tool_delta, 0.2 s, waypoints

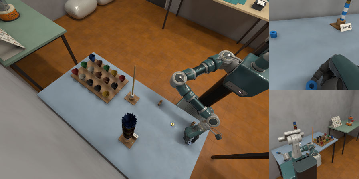R 423 894 109, 3 89 -46, -100 0 -6, 10, tips 15 27 124, 16 61 125, 7 44 72, -10 40 63, -21 39 57. Base. Camera 898, 6 87 49, 100 -6 0

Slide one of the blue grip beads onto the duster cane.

R498515473498501501490t501507499i501495499m500500497r500500498l501500499
